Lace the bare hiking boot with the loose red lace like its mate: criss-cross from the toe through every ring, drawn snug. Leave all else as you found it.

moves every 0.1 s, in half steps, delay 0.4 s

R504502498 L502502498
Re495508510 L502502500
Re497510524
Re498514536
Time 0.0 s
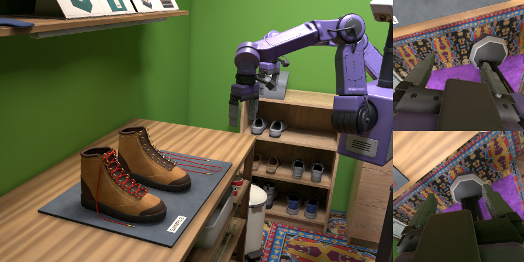C520 R580602673500600500568500573094e665544664 L540602563500600500568500573094e621526575

Re498516538 L504500500
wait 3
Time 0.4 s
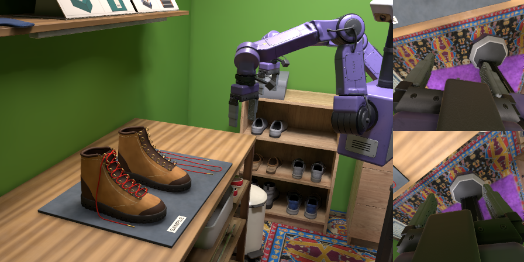C520 R580602673500600500568500573094e664545665 L540602563500600500568500573094e621526576

hold
B500500502
B500500508
B500500516
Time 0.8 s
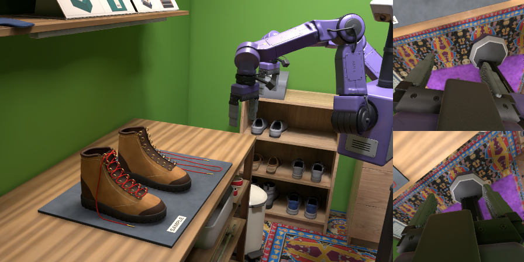C520 R580602673500600500568500573094e665546670 L541602563500600500568500573094e621526576

B500500525
L502502496 B500500533
B500500541
R500502500 L500502498 B500500548
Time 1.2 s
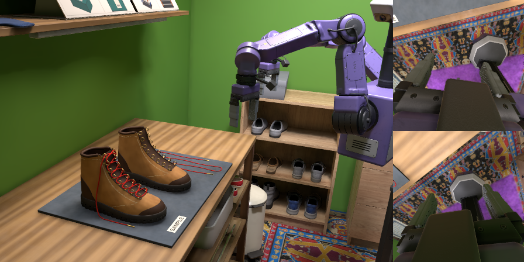C520 R579602672500600500567500574094e664546670 L541602561500600500567500574094e622526575

R500502500 L500502500 B500500555
B500500561
B500500567
R500502496 B501500573
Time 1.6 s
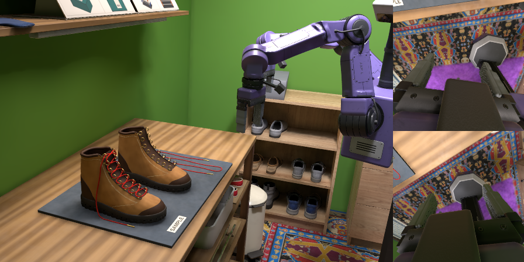C520 R572602661500600500560500580094e658546668 L545602547500600500560500580094e623526570

L502502496 B501500578
B501500582
B500500585
B500500587
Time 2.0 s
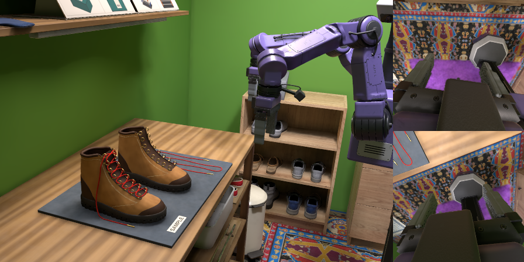C520 R562602641500600500545500589094e645547662 L555602524500600500545500589094e627526560

B500500589
B500500591
R500502500 B500500592
B500500591
